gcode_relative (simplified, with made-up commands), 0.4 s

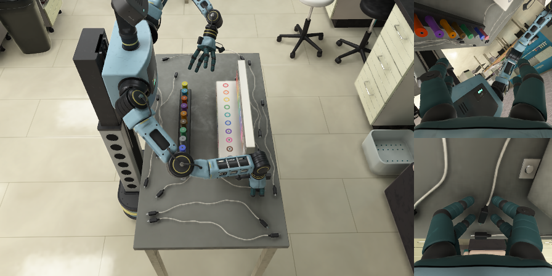R 548 -371 19, 4 0 -100, -3 100 0, 28, tips 19 -22 131, 19 22 131, -19 22 131, -19 -22 131. L 316 68 315, -27 -79 -55, 53 -60 60, 112, tips 19 66 131, 19 -66 131, -19 -66 131, -19 66 131. Base. Camera 334 -1013 1306, 0 58 -82, 100 -1 0

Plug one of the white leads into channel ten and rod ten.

T1 G91 G1 X-5.9 Y-0.1 Z-3.8 A0.0 B0.0 C0.0 S28.2
